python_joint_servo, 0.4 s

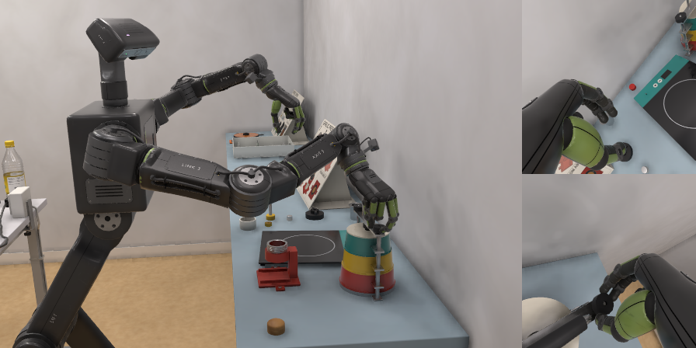R joints 74 16 -59 63 26 -102 82, 652 -190 194, 0 1 -100, 62 -78 -1, 23, tips 13 27 124, 24 66 125, 6 64 125, -10 40 61, -21 39 55. L joints 110 70 -88 106 -89 73 -162, 486 308 341, 0 1 -100, -94 34 0, 35, tips 15 -22 125, 24 -71 125, 6 -71 125, -10 -41 66, -21 -39 59. Torso joints 459. Base. Camera 310 -1429 664, 5 96 -26, 100 -6 -3
right.servo_j([1.295, 0.274, -1.034, 1.099, 0.452, -1.787, 1.427])
right.gripper.move(0.023)
right.move_thumb(0.013, 0.027, 0.124)
right.move_index(0.024, 0.066, 0.125)
right.move_middle(0.006, 0.064, 0.125)
right.move_ring(-0.010, 0.040, 0.061)
right.move_little(-0.021, 0.039, 0.055)
left.servo_j([1.921, 1.218, -1.530, 1.848, -1.557, 1.279, -2.825])
left.gripper.move(0.035)
left.move_thumb(0.015, -0.022, 0.125)
left.move_index(0.024, -0.071, 0.125)
left.move_middle(0.006, -0.071, 0.125)
left.move_ring(-0.010, -0.041, 0.066)
left.move_little(-0.021, -0.039, 0.059)
torso.move(0.459)
base.move(0.000, 0.000, 0.000)

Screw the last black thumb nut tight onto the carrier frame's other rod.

right.servo_j([1.306, 0.233, -1.031, 1.038, 0.427, -1.832, 1.499])
right.gripper.move(0.030)
right.move_thumb(0.014, 0.024, 0.124)
right.move_index(0.024, 0.070, 0.125)
right.move_middle(0.006, 0.068, 0.125)
left.servo_j([1.922, 1.220, -1.530, 1.851, -1.557, 1.280, -2.823])
left.gripper.move(0.034)
left.move_thumb(0.015, -0.021, 0.125)
left.move_index(0.024, -0.070, 0.125)
left.move_ring(-0.010, -0.040, 0.066)
left.move_little(-0.021, -0.039, 0.060)
